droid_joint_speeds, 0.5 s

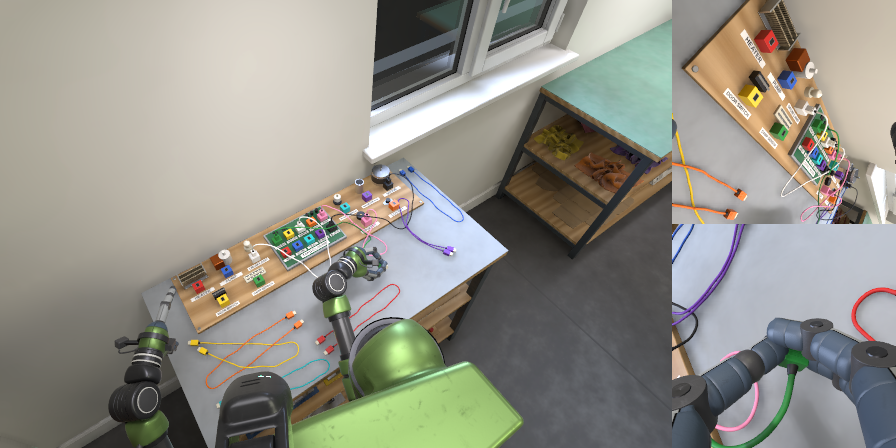R joints 16 -1 113 117 60 17, 451 -527 888, -13 -77 -63, -73 50 -46, 0, tips 0 -6 144, 12 -1 143, -12 19 147. L joints -7 -2 136 39 -50 144, 564 69 1028, 69 -37 -62, 44 -47 77, 126, tips 0 76 145, 12 -74 147, -12 -74 146. Torso joints 537. Base. Camera -46 -36 1995, 51 -33 -79, -57 -82 -2

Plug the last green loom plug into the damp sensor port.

[-0.16, -0.24, 0.13, -0.29, -0.51, 0.49, 1.00, 0.000, 0.000, 0.000, 0.000, 0.000, 0.000, 0.000, 0.000, 0.000, 0.00, 0.00, 0.00, 0.00, 0.00, 0.00, 0.00, 0.000, 0.000, 0.000, 0.000, 0.000, 0.000, 0.000, 0.000, 0.000, 0.000, 0.000, 0.000, 0.000]
